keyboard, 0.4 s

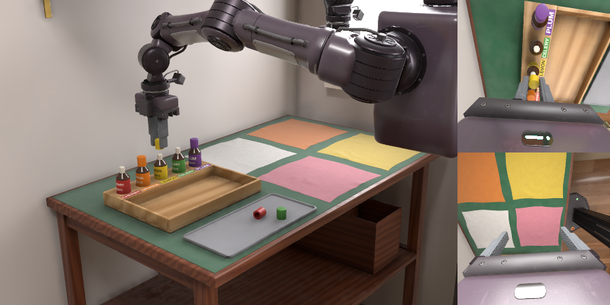R 281 336 1608, 0 100 0, 75 0 -66, 110. L -186 465 1440, 0 100 0, 75 0 -66, 21. Base. Camera 598, -1 33 95, 100 3 0

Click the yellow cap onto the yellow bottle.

L> a1 f4 x10
